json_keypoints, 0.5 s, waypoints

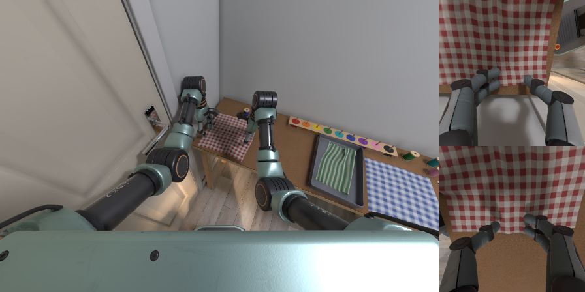R 562 -140 30, 6 9 -99, 91 -41 2, 39, tips 0 -29 145, 12 28 147, -12 28 147. L 601 60 41, -11 -15 -98, -91 41 4, 40, tips 0 29 146, 12 -28 147, -12 -28 147. Base. Head 0 56. Camera 126 1 608, 55 0 -83, 0 -100 0
{"right": {"points": [555.6, -150.2, 149.4, 535.2, -127.5, 29.6, 589.5, -151.9, 30.5], "thumb": [0.0, -28.8, 145.3], "index": [11.5, 27.9, 146.7], "middle": [-11.5, 27.8, 146.5]}, "left": {"points": [614.4, 77.4, 158.8, 573.6, 72.2, 42.2, 627.9, 47.7, 39.5], "thumb": [0.0, 29.0, 145.7], "index": [11.5, -27.6, 146.8], "middle": [-11.5, -28.0, 146.7]}, "base": [0.0, 0.0, 0.000], "head": [-0.001, 0.979]}

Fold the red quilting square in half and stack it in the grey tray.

{"right": {"points": [555.3, -151.2, 149.0, 534.9, -128.3, 29.2, 589.3, -152.7, 30.1], "thumb": [0.0, -28.9, 145.2], "index": [11.5, 28.1, 146.8], "middle": [-11.5, 27.4, 146.5]}, "left": {"points": [645.1, 42.2, 150.4, 616.4, 51.1, 30.5, 670.5, 26.6, 30.4], "thumb": [0.0, 28.9, 145.7], "index": [11.5, -27.7, 146.8], "middle": [-11.5, -27.8, 146.9]}, "base": [0.1, -0.5, -0.001]}
